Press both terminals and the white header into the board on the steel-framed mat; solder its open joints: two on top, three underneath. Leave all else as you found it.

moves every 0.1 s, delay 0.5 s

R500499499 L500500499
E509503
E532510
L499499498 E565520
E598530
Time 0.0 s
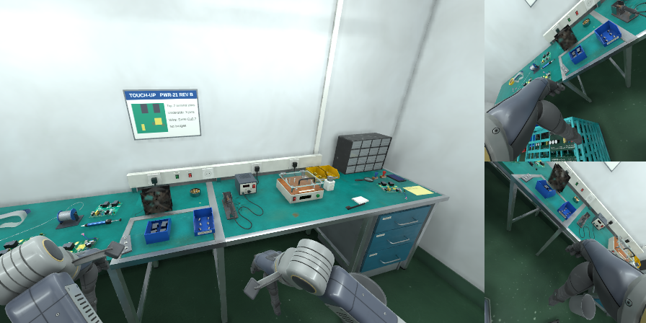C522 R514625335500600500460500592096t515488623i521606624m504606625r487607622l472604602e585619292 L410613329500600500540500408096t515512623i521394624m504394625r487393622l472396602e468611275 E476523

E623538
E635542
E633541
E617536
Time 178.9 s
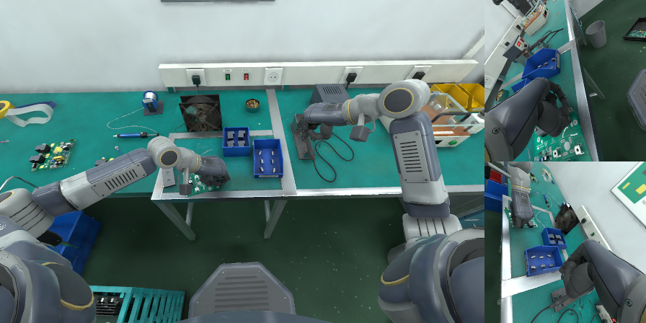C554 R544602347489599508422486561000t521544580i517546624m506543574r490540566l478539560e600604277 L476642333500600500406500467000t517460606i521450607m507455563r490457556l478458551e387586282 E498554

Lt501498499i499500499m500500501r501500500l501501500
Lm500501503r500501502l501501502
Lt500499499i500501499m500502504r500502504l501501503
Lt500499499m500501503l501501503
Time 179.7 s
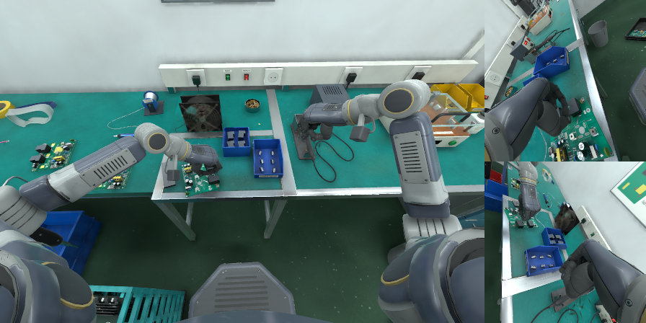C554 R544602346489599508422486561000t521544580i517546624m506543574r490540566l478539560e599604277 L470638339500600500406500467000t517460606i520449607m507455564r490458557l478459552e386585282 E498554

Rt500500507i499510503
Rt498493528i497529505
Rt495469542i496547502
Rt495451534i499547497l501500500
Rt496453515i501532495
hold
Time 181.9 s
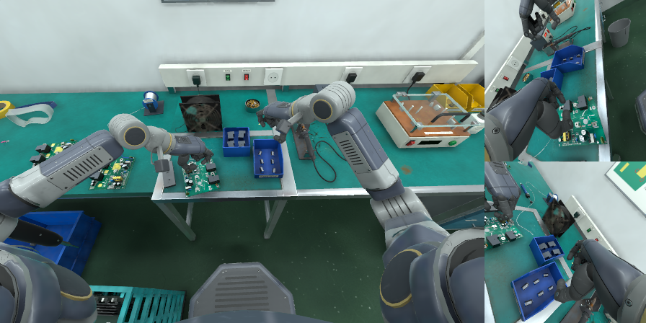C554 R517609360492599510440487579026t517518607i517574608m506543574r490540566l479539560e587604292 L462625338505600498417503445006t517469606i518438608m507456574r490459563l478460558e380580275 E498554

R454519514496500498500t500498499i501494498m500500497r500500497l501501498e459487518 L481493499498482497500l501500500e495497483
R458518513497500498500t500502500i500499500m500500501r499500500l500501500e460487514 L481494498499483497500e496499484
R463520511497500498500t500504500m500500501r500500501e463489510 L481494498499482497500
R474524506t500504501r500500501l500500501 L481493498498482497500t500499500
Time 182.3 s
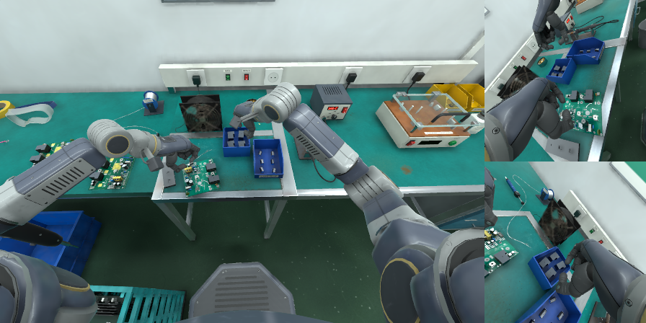C554 R494617369496600508450491586009t518529606i518563608m506543574r490540566l479539560e569599307 L453623338511599498438505422007t517469606i518437608m507456574r490459565l478461560e376580263 E498554

R485526502499500500500t500500499i500498499 L482493499498482497500
R494525499t501502498i501496498m500500497r500500497l501500498 L483494498498482498500
R498519498t500500499i500499500m500501500r500499500l500499500 L482494498498483498500
R500515498t500503500i500498500m500500499r500500499l500500499 L482493498498483497500
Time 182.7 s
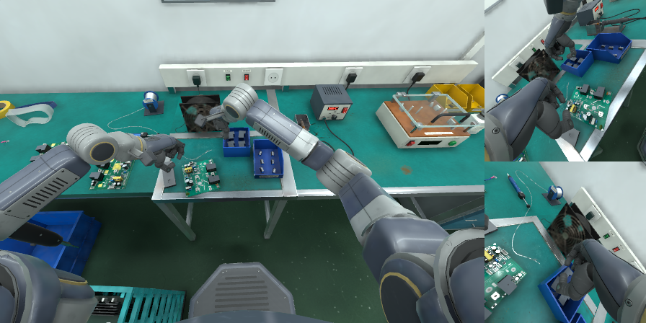C554 R475625375499600501450498586007t517530606i518560607m506543573r490540565l479539559e553593313 L445620338517599499461505408007t517469606i518437608m507456574r490460566l479461560e374579255 E498554

R500511498t500501501i500502501m500500502r500500501l500500501 L482494499498483497500
L484495499499485498500
R501501499r500500501 L487495498499487498500e499498495
L491496498499490499500
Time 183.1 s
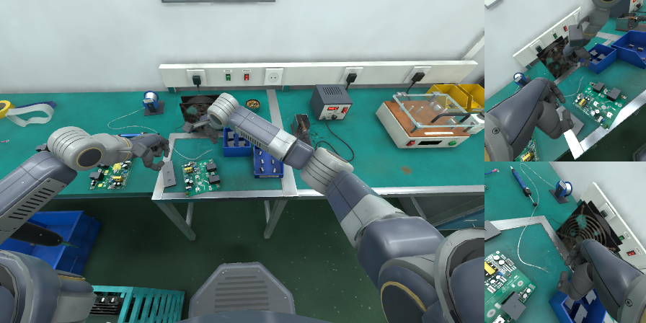C554 R468636376500600500450500586004t518532605i519559607m506543572r490540565l479539559e548596312 L436618338521598501488504401006t517468606i518437608m507456574r490460566l479461560e374580249 E498554

L494497499499494499500
L498498499500497500500
hold
L501499499
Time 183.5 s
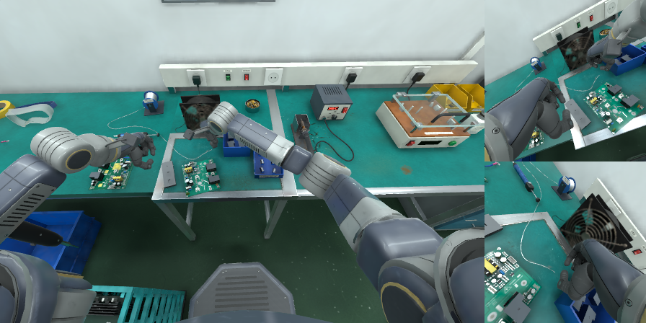C554 R468640375500600500450500586003t518534606i519560608m506543574r490540565l478539559e548597311 L429615338524597504510502401006t517468606i518437608m507456574r490460566l479461560e374581246 E498554

hold
hold
hold
L502500499
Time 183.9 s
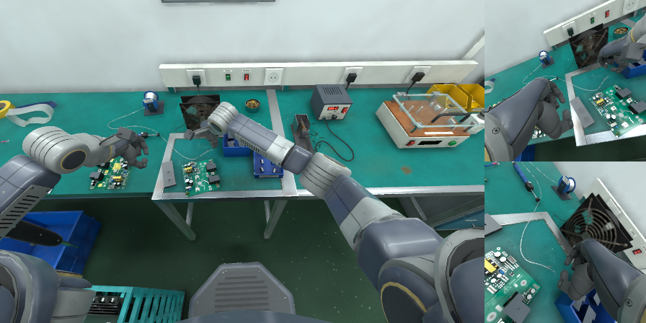C554 R468640376500600500450500586003t518534606i519560608m506543574r490540566l479539559e548597311 L426614338525597506521500402006t517468606i518437608m507456574r490460566l479461560e374580245 E498554

R501499500
L502499499
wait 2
R501499499
R500503498500501500500
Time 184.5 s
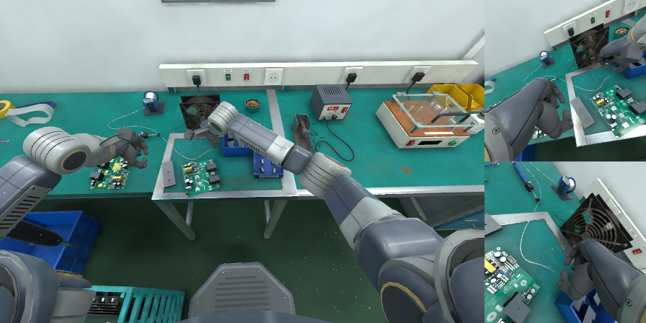C554 R468640376500600500450500586003t518534606i519560608m506543574r490540566l479539559e548597311 L426614338525597506521500402006t517468606i518437608m507456574r490460566l479461560e374580245 E498554

R498509497
R496515495501501500500
R495516495501502500500
R496514496
R498510497
R500508498
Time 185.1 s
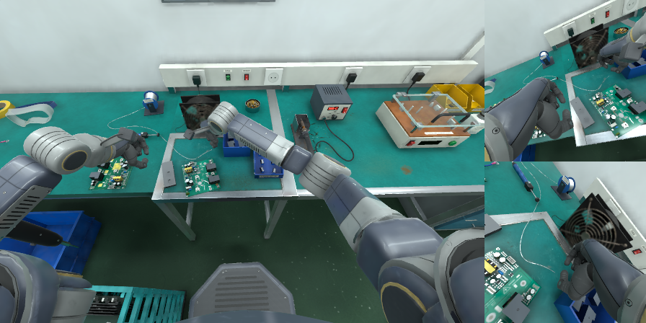C554 R468641375500600500451500587003t518534606i519560608m506543574r490540566l479539559e547598311 L426614338525597506521500402006t517468606i518437608m507456574r490460566l479461560e374580246 E498554

R501507499
R501506499
R500506499
R500505499
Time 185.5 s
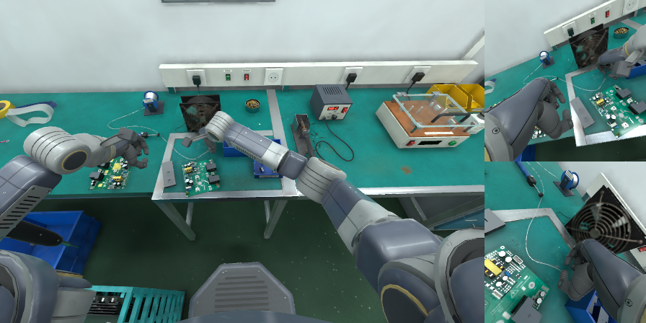C554 R466648374500600500452500588003t518534606i519560608m506543574r490540566l479539559e545600309 L426614338525597506521500402006t517468606i518437608m507456574r490460566l479461560e374580246 E498554

R501502499
Ri499501501
Rt500504501i500497501
Ri500496501
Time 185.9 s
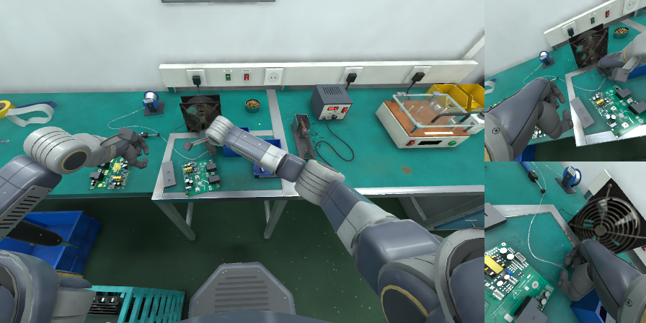C554 R465651374500600500452500588003t518534606i519560608m506543574r490540566l479539559e545601308 L426614338525597506521500402006t517468606i518437608m507456574r490460566l479461560e374580246 E498554

Rt500504500
Ri501495500
Rt500502500i501495500
hold
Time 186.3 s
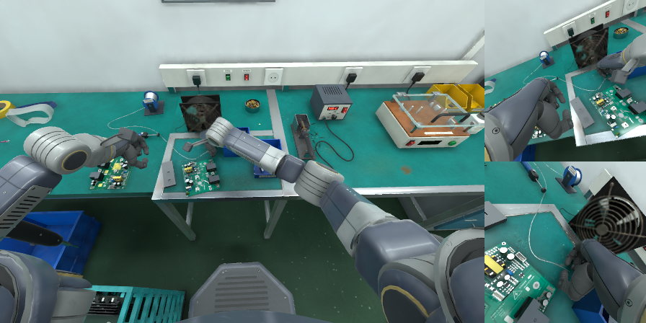C554 R465651374500600501452499588002t518534606i518560607m506543574r490540566l479539559e545601308 L426614338525597506521500402006t517468606i518437608m507456574r490460566l479461560e374581246 E498554

Rt500503500i500495500
Rt500504500
hold
Rt500502498i501497498m500500499
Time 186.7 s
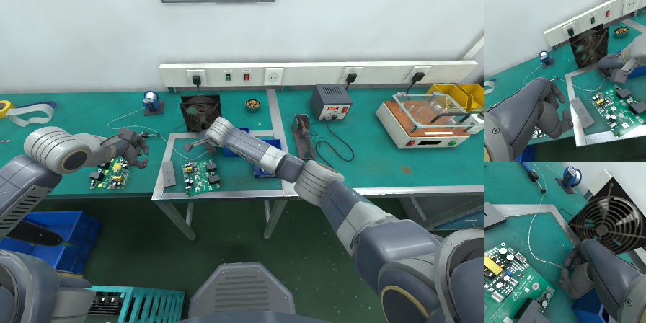C554 R465651374500600501452499588000t518538606i519556608m506543574r490540566l479539559e545601308 L426614338525597506521500402006t517468606i518437608m507456574r490460566l479461560e374581246 E498554

Rt500504497i501495497m500500497r500500497l501500497
hold
Rt500503498m500500497r500500497
Rm500500497r500500497l500500498
Rm500500497l500500498
